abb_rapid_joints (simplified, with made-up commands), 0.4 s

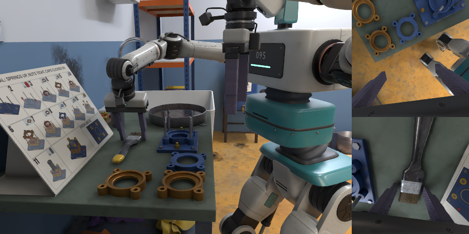R joints 100 12 -111 63 -79 98 -17, 527 -165 17, -15 -33 -93, 91 -41 0, 66. L joints 121 46 -87 122 122 -99 39, 320 163 186, 0 0 -100, -65 -76 -1, 128. Torso joints 304. Base. Camera 648 726 331, -28 -92 -27, -95 30 -2
T_ROB_R: MoveAbsJ [99.8,11.7,-110.6,63.1,-79.2,98.5,-17.4], v10, fine, tool0;
T_ROB_R: g_MoveTo 65.7;
T_ROB_L: MoveAbsJ [121.0,45.7,-87.3,122.0,121.5,-99.0,38.8], v10, fine, tool0;
T_ROB_L: g_MoveTo 128.0;
Set_torso [304.0];
Set_base [0.0,0.0,0.0];

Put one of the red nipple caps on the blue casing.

T_ROB_R: MoveAbsJ [101.8,11.9,-109.7,63.3,-78.2,100.6,-17.7], v60, fine, tool0;
T_ROB_L: MoveAbsJ [121.1,45.8,-87.3,122.1,121.6,-99.0,38.9], v10, fine, tool0;
